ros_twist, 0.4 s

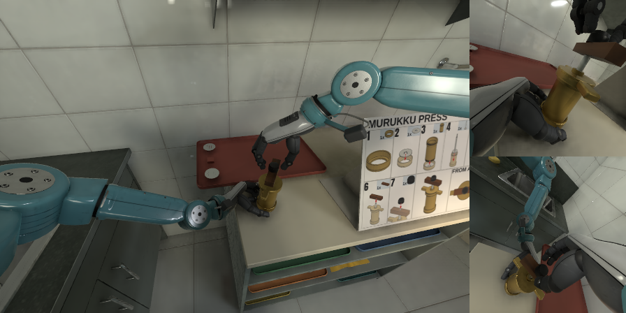R 473 -164 170, 0 0 -100, 37 93 0, 36, tips 15 21 125, 24 72 125, 7 72 126. L 475 -159 11, -23 -88 -42, -97 26 0, 46, tips 16 -5 125, 15 -89 126, 6 -43 73. Base. Head -10 40. Camera 184 -14 455, 75 -13 -64, -17 -98 0

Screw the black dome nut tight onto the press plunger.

right_twist: {linear: {x: 0.002, y: -0.005, z: -0.002}, angular: {x: 0.00, y: 0.00, z: 0.00}}
right_gripper: {position: 0.024}
right_thumb: {thumb_x: 0.000, thumb_y: 0.015, thumb_z: 0.000}
right_index: {index_x: 0.000, index_y: -0.011, index_z: 0.000}
right_middle: {middle_x: 0.000, middle_y: -0.017, middle_z: 0.002}
left_twist: {linear: {x: 0.000, y: -0.003, z: 0.000}, angular: {x: 0.00, y: 0.00, z: 0.00}}
left_gripper: {position: 0.042}
left_thumb: {thumb_x: 0.001, thumb_y: -0.008, thumb_z: -0.001}
left_index: {index_x: 0.000, index_y: 0.008, index_z: 0.000}
left_middle: {middle_x: -0.002, middle_y: -0.002, middle_z: 0.003}
cmd_vel: {linear: {x: 0.000, y: 0.000}, angular: {z: 0.000}}
head: {pan: 0.00, tilt: 0.00}
